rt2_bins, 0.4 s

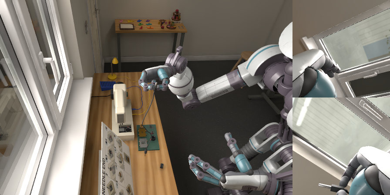R 725 51 634, 12 99 -5, 99 -12 -3, 2, tips 25 41 133, 27 69 136, 9 56 79. L 574 308 591, 37 -93 6, -90 -33 28, 119, tips 21 14 152, 30 -130 154, 6 -130 154. Base. Camera 858 675 1136, -13 -75 -65, -99 12 5

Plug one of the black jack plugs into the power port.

0 128 128 128 128 128 128 255 128 128 128 128 128 128 128 128 128 128 128 128 128 128 128 0 128 128 128 128 128 128 128 128 128 128 128 128
